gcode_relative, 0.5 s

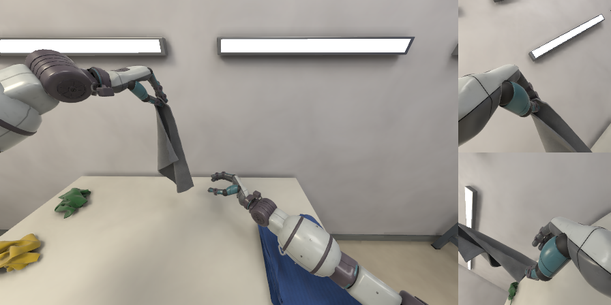R 713 71 1047, 9 100 0, 99 -9 8, 57, tips 21 19 153, 30 97 154, 6 96 155. L 750 249 1413, 60 -29 -74, -67 33 -67, 0, tips 20 -49 153, 30 -64 155, 4 -62 155. Base. Head 0 30. Camera 172 0 1524, 87 0 -50, 0 -100 0

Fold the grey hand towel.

T1 G91 G1 X5.0 Y10.5 Z-6.6 A4.5 B3.7 C-0.3 S57.0
